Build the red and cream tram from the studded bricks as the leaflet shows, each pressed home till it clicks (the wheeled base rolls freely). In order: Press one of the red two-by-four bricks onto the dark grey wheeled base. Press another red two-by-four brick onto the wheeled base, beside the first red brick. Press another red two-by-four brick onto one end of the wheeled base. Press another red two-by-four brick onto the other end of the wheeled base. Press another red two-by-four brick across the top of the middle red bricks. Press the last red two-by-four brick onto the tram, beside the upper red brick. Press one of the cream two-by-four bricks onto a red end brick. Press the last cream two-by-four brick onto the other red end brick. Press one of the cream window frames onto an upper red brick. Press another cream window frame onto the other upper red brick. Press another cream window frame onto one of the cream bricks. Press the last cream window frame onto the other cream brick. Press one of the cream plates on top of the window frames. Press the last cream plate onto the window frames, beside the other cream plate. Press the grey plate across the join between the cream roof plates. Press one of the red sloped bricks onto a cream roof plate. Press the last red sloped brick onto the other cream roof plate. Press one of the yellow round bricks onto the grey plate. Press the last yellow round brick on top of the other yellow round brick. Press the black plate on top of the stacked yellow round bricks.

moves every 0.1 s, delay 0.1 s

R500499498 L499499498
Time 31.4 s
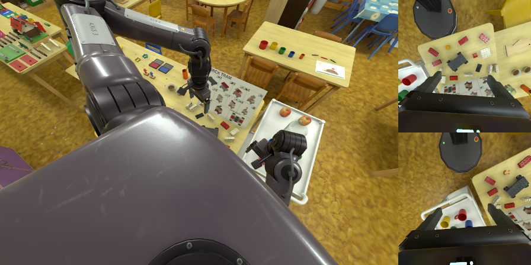C564 R559646286500600500441500581110e536625205 L496641359500600500441500581110e429541349 E554564

hold
L499499499500501500500
L498499501500502500500
L498499502500502499500
L498500503500503499500
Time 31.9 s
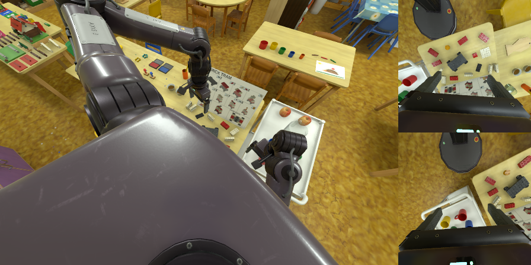C564 R559646286500600500441500581110e536625205 L496641360500600500443500582110e430541349 E554564

R499500499 L497500505500505499500
L497500506500507499500e498504499
L498500506500508498500e495506498
L497502507499508498500e494507498
L498502508499510498500e496508499
